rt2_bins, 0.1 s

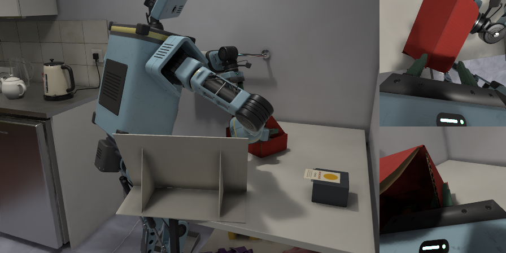R 468 -314 106, 99 3 -15, 3 -100 -1, 2. L 396 -139 229, 0 -36 -93, -95 -28 11, 73. Base. Camera -614 -1395 641, 49 81 -32, 85 -52 -3

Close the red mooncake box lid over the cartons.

0 128 128 128 128 128 128 255 131 117 128 124 137 118 75 128 128 128
